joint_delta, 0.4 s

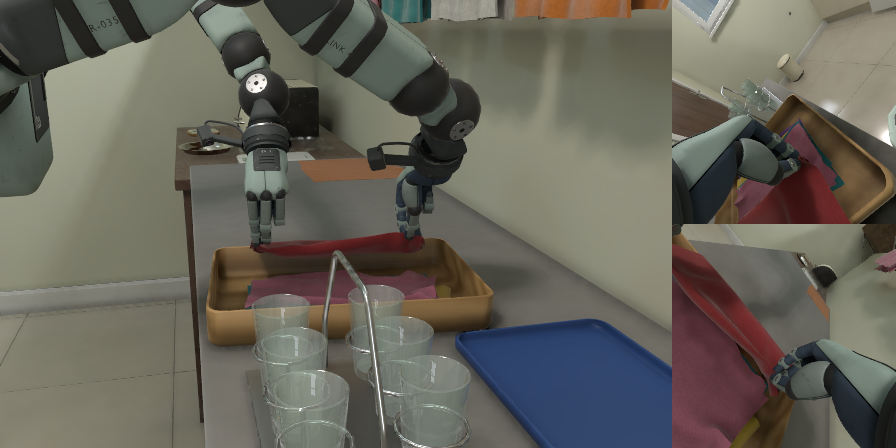R joints 116 19 18 70 -18 -45 -77, 588 -148 78, 1 0 -100, 16 99 0, 0, tips 17 41 102, 19 52 104, 5 39 104, -8 36 47. L joints 125 -4 40 101 -6 -19 -72, 388 -114 79, -1 -1 -100, 17 99 -1, 0, tips 12 -30 104, 18 -39 104, 5 -34 103, -8 -36 47. Torso joints 675. Base. Camera 243 -896 342, 29 91 -29, 95 -30 0

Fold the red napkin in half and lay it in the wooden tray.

R486528479492484487477500t497508496i500498500m500495498r500500500 L471452515460508516520500t502488496i498507497m500502499r500501500 B500500500
